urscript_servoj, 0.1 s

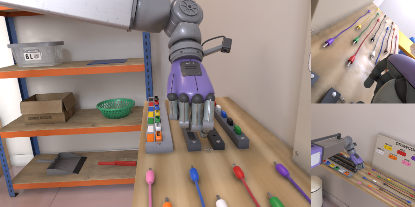R joints -23 77 225 -36 -86 106, 722 166 35, 0 0 -100, 22 -97 0, 10, tips 18 27 104, 18 69 105, 6 36 87, -9 31 78, -18 32 70. Torso joints 697. Base. Camera 740 -242 212, -22 94 -28, 98 21 -5
servoj([-0.4029, 1.3426, 0.225, -0.6310, -1.4946, 1.8466])
rq_move(227)
set_thumb([0.018, 0.027, 0.104])
set_index([0.018, 0.069, 0.105])
set_middle([0.006, 0.036, 0.087])
set_ring([-0.009, 0.031, 0.078])
set_little([-0.018, 0.032, 0.070])
set_torso([0.697])
set_base([0.000, 0.000, 0.0000])

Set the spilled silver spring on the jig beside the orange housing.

servoj([-0.4031, 1.3453, 0.225, -0.6306, -1.4966, 1.8445])
rq_move(245)
set_thumb([0.018, 0.032, 0.104])
set_index([0.018, 0.064, 0.104])
